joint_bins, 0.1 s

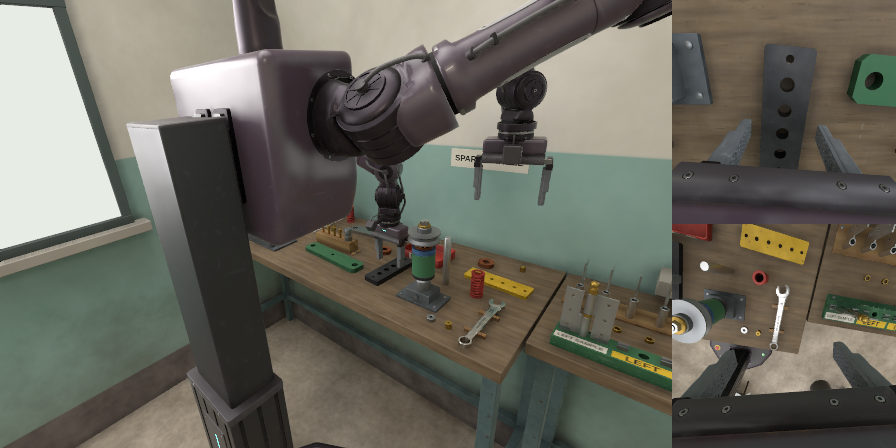R joints 137 53 -132 115 -77 23 -51, 436 -275 318, 0 0 -100, 26 -97 0, 110. L joints 81 16 -115 81 -62 -4 151, 472 62 46, 0 1 -100, 8 100 1, 73. Torso joints 869. Base. Camera -301 -509 561, 64 67 -37, 70 -71 -8

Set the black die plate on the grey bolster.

128 128 128 128 128 128 128 255 127 126 125 126 131 129 128 169 128 128 128 128
